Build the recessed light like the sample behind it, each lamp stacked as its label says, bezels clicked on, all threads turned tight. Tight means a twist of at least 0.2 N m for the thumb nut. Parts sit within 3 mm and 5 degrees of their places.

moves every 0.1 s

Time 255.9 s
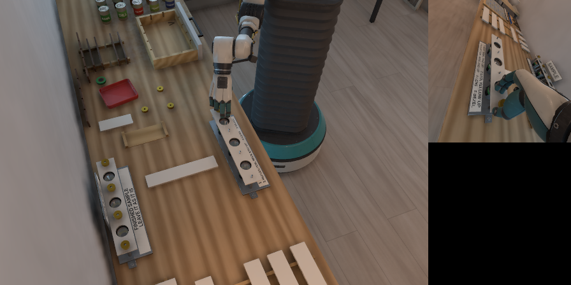C553 R513767491500600496495496400035t510518625i524568625m506568625r490540566l479539559e539737588

R499497527499497500500t510513499
R468499522500497500500t503505499
R453499508500496500500t499500500
R451499491501496501500
R470500481501497501500m499489497
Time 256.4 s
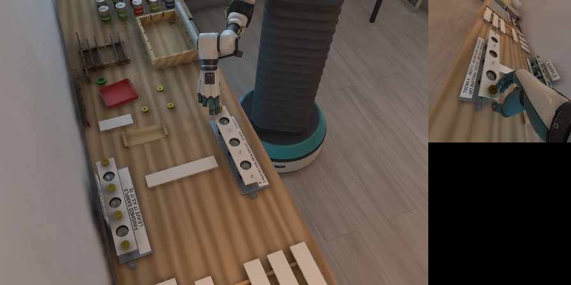C553 R501767494500600496502496400030t516526624i525573626m506570626r490540566l479539559e528738592

R503498475500497500500i499494499m500497499
R535497482500496500500i500498500m500500501
R552496496500496501500m500501501
R546497513499496500500
R529498526499496499500t511510500i500501500
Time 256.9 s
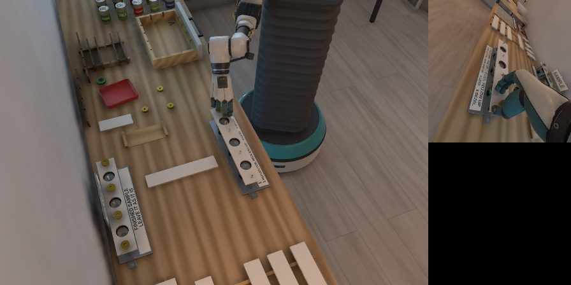C553 R514767491500600496509496400030t513522625i524568625m506568626r490540566l479539559e536737588

R495499528500496500500t506508499
R465499519500496500500t501502500
R452499501500496500500t499500500
R452499484500497501500
R474500477501497501500i498495499m498490497
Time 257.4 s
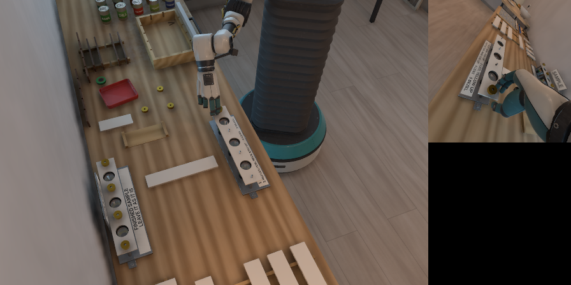C553 R499767492501600496516496401029t515526625i524571626m506569626r490540566l479539559e525736591

R508497475500496500500i499494499m500498499
R537497486500496500500i500498500
R552497503500496501500
R544497519499496500500
R525498529499496499500t510511499
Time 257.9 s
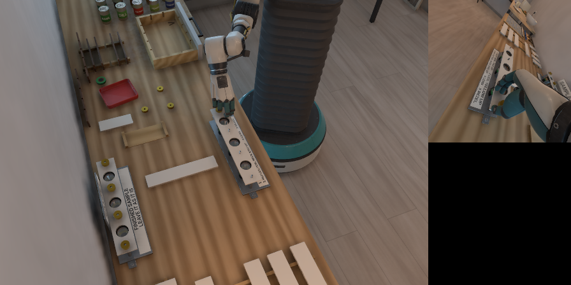C553 R514767492501600495523495403030t513522625i524568625m506568625r490540566l479539559e533736588

R491499526500497500500t505509499i500501500
R463499514500496500500t501502500
R455498495500496500500t499499500
R462499480501497501500
R483500477501497501500i498495499m498489498
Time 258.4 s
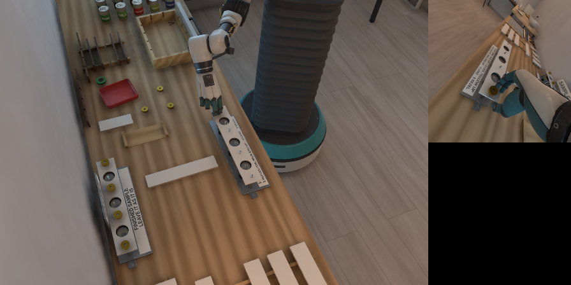C553 R500767492501600496529496405029t515526624i524571626m507569625r490540566l479539559e523733589

R510498483500496500500i498493499m499498500
R530497496499496500500i500498500
R539497509500496500500m500501500
R532499519500496500500i500501500
R517498521500496500500t506505500
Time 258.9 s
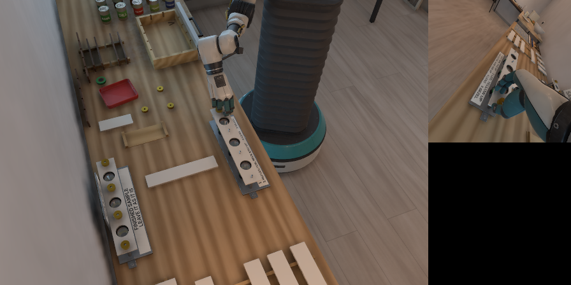C553 R512767494501600496536496407029t514524624i524568625m506568625r490540566l479539559e529735588

R492499515500496500500t502503500
R471499503500496500500t500501500
R465498490500496500500
R469498481500496500500m500496499
R481498482m500496499
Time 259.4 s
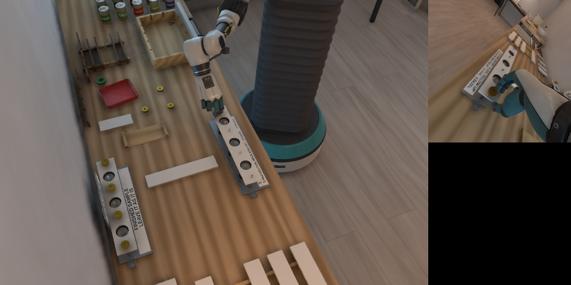C553 R501767491502600496543495410028t515526624i524570625m506569625r490540566l479539559e521730586

R493498489500499500500i500496500m500499500
R500497497i500499500
hold
hold
R513499499500498501500
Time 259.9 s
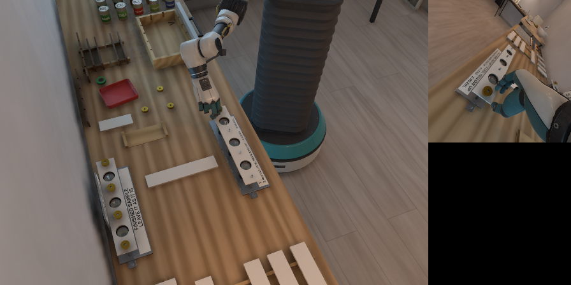C553 R500767489502600496543496410027t515526624i524568625m506568625r490540566l479539559e520727583

R526499500500497500500
R536499509500496500500
R534498520500496500500
R522498524500496500500t506504500
R502498520500496500500
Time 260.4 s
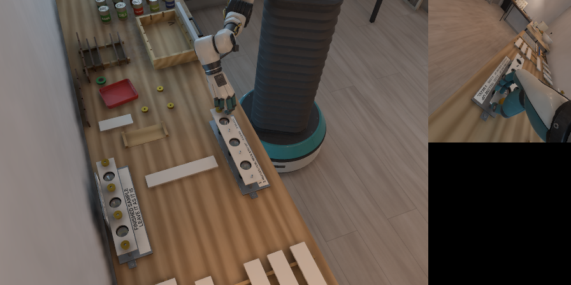C553 R512767495501600496549496413028t515525624i524568625m506568625r490540566l479539559e527734588

R480499507500496500500t501501500
R468499492500496499500
R469498479500496500500
R479498477500496500500
R501498491500496501500
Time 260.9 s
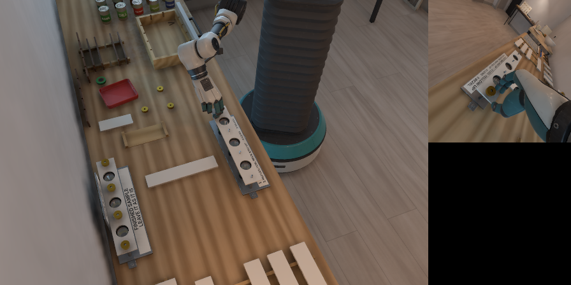C553 R501767489503600497556495417028t515525624i524569626m506568625r490540566l479539559e519725581

R520498508500497501500
R522499514500498501500
hold
hold
hold
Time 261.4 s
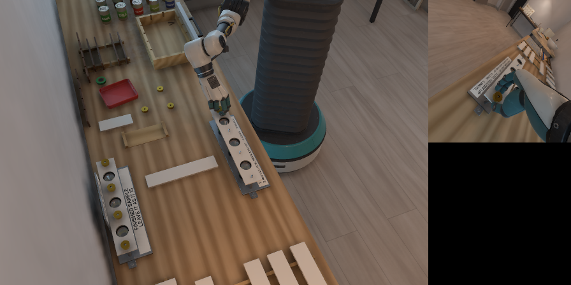C553 R506767493502600497558496418028t515525624i524568625m506568625r490540566l479539559e522729584

hold
hold
Rt500505500i500495500m500495500
hold
R502499501t500505500i500495500m500495500
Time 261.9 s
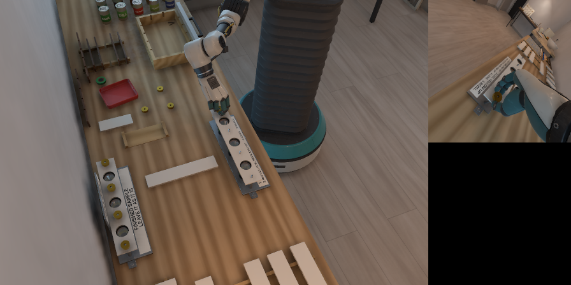C553 R506767492502600497558496418021t515528625i524564626m506564626r490540566l479539559e522729584

Rt500505499i500498499m500498499
Rt502524491i498489496m500489495r500500498l500500498
Rt505541480i497481492m499481490r500500497
Rt507546474i497478491m499478488l501500497
Rt507547473i497477490m499476488r500500497
Rt507546474m501478489r500500497l501501498
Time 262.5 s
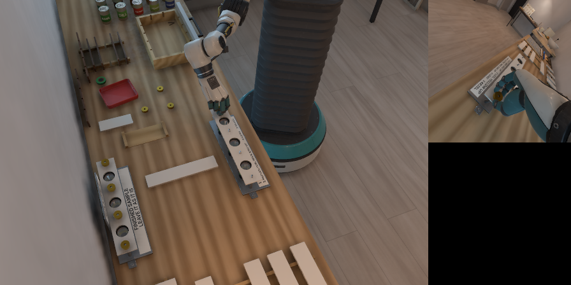C553 R506768493502600497557497418013t515532624i526561624m501559623r490540563l479539557e522729584

Rt505541478i494480492m504484492l501500498
Rt503535483i492484494m503487494r500500497l500500498
Rt501528488i493487495m502490496l500500498
Rt500521492i497489496m502493497r500501497l500500498
Rt500517495i498491497m502495498r500501497l500501498
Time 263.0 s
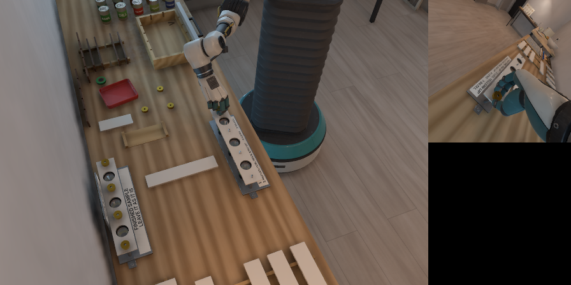C553 R506767492502600497557496418015t516531624i524563625m505561625r490540559l479540553e522729584

R503498501500502499500t499514496i498492498m502496498l500501498
R504498501500513499500r499501498
R503498501500526500500t500518494i498491497m501494497l500501499
R503498501499534500500t503524492i498489496m500490496r499502499
R502498500499535500500t505527490i498488496m499488495
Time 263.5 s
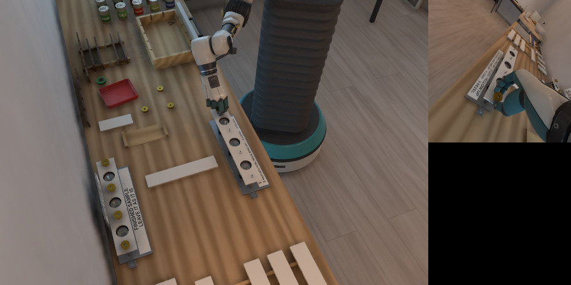C553 R507767493502600496532496405017t512530624i524561625m507564625r490542556l478541551e526734588

R502498500500536500500t506530488i497487495m499485494
R502498500500536501500t507530488
R502498500500536501500
R501498500500536501500
R501498500500536500500t509529488
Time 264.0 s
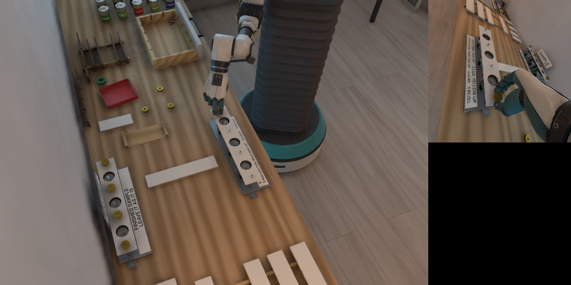C553 R507768492499600496473496404016t509531624i524561625m506564626r490543556l478541551e540739590

R500498500500537500500t511525491i498489496m500487494
R501498500500537500500t513520494i498491497m499490496
R502497501500536501500t516519494m499491496
R503497501500536501500t519518495m499492497
R504497499499534500500t518516495i498491497m500496498
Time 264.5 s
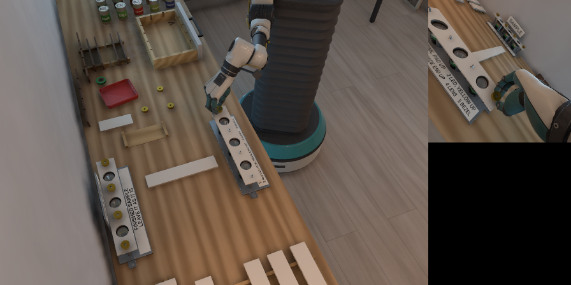C553 R505768493496600498423496437013t505533623i524563625m506559624r490543556l478541551e550736585

R505497498499524500500t518515496m500498499
Rt510513497i499491498m500498500
hold
hold
Rt510505499i499493498m500499500r500501499l500501499
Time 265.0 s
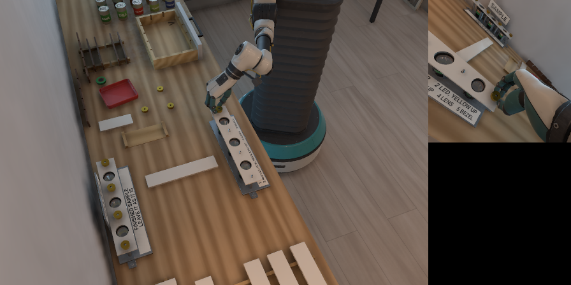C553 R505768493495600498411495455008t505537622i524563626m506557624r490543556l478542551e552734582

Rt510503500i499495498m500501500r500501500
Rt510497501i499500499m500506501r500499504l501499503
Rt510491502i499505500m500511502r500497509l501498507
Rt509489502i500506500m500512502r500498506l501498505
Rt507491501i500506500m500509501
Ri500503500r500500502l500500502
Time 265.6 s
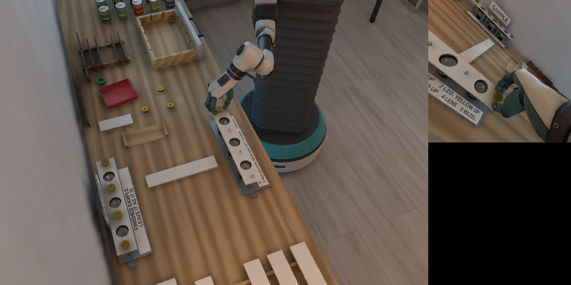C553 R507767492496600498411495454029t515525624i524569625m506570626r490541563l479540556e552733581

Rm500501500
Rt501497500r500500502l500500502
R501499502500488500500r500500502
R501498502501468500500l500500501
R500497502501451500500t499498501
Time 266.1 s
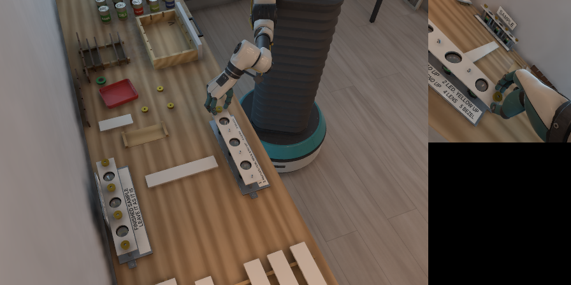C553 R507767492496600498416496446033t517523624i524570625m506571626r490541565l478540558e550736584

R499497502500444500500l500499501
R500497501499442500500t498500501
R500497500499442500500t498501500l501499501
R501497500499442500500t499502500
R501497500499442499500t500502499
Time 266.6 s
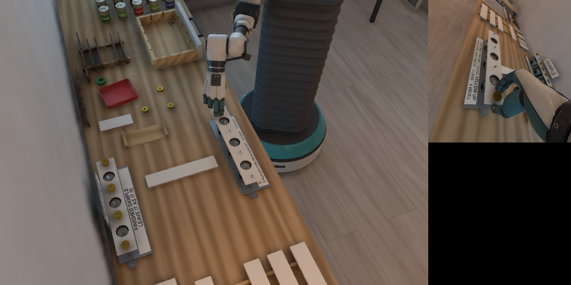C553 R506767493499600497504497400034t515522625i524570625m506571626r490541566l479539560e532737590

R501498500499443499500
R501497500499458499500
R501497501499478499500
hold
hold
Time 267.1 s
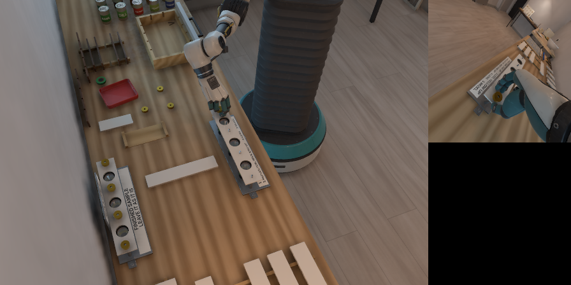C553 R506767492503600496558496419032t515523624i524570625m506571626r490541566l479539560e522729584

hold
Rt500507500i500495500m500494500
R502499500t500509500
Rt500504500i500495500m500494499
Rt500499500i500495500m500495499
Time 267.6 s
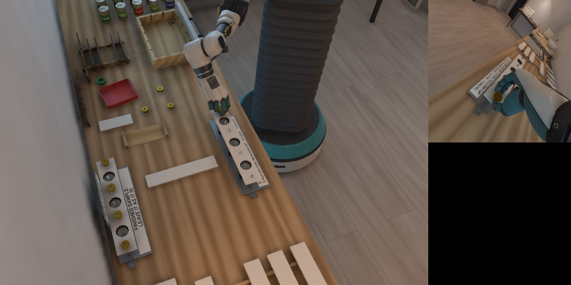C553 R506767493503600496558496419022t515528624i524566625m506565626r490541566l479539560e522729584

R502498501t501509498i499496499m500495498l500500499
Rt503528490i498488496m500487495r500500497l500500498
Rt504533487i498487495m500486494l501500497
Rt504534485i498486494m499485492r500500497
Rt505537482i498484493m499482491r500500497l501501497
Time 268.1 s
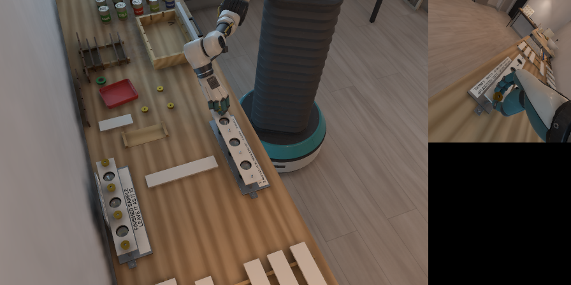C553 R506768493503600496558496418017t515530624i523562625m506563625r490541563l479539557e522729584

R502498500500502500500t505538481i498483493r500500497
R502498500500514500500t505537482i498484494l500500498
R502498500500526500500t505538481m499481491r500500497l500500498
R503497501499534500500m499482491l500500498
R502498500499536501500t508534484i496487495m499483492r500501497l500501498
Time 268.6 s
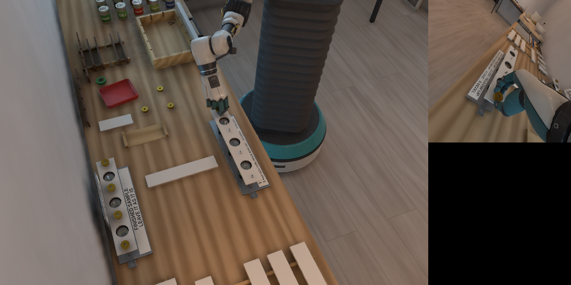C553 R507768493502600496532496405015t510531623i525560624m507564625r490540559l479540554e526734588

R501498499500536501500t511530487i497490496m498484493l500501498
R500497499500537501500t513526490i497492497m497485494r500501498
R498498499500537501500t512524491i499495498m498486494r500501498l500501499
R498498499499537501500t512523491i499497499m499484493l500501499
R499498499500537501500t512522492m500485493r500501499
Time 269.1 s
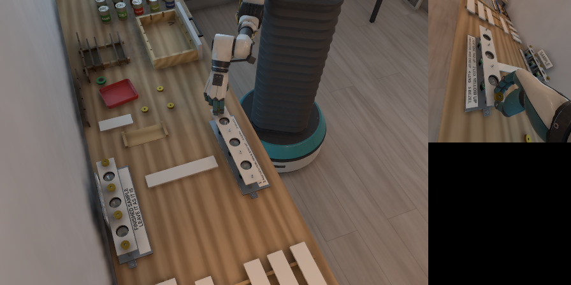C553 R507768493499600496473496404016t509531623i524560624m506565625r490542556l478541551e540739590

R500498500500537501500t514524491i498493497m499484493r499501499
R501498499500537500500t515528488i497488495m500485493
R503497499499535500500t516529488i497486495m500487494
R504497498499524500500t517530488i496484495m500490496
Rt519532486i496481493m500489496
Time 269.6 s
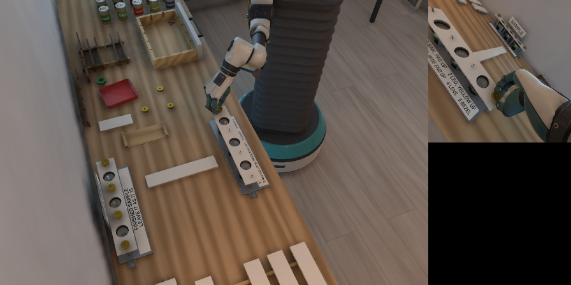C553 R506768493497600498426496432013t506532622i524563625m506559623r489543556l478542551e549737586

Rt521529489i497483495m500490497r500501500
R504497498499501500500t522526490i498487496m500492497
R505497498t520522492i498488496m500494497
Rt518517495i497491497m500496498
Rt509508499i498495499m500498500
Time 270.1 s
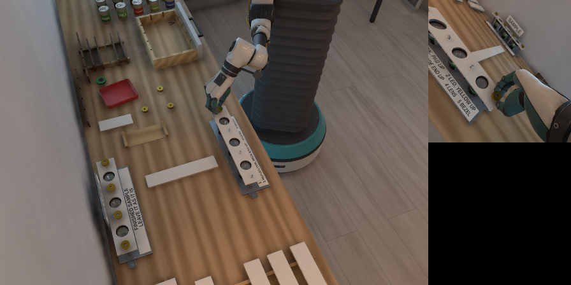C553 R506768493496600498425495433013t506532623i524563625m506559624r490543556l478542551e549736585

R505497498t501500500i500499500m500499500
Rt501498500i501502500m500501500
Rt500496500i501504500m500503500
Rt503489500i500510499m500510499r500499502l500499501
Rt507485501i500511500m500515500r500498506l501497503
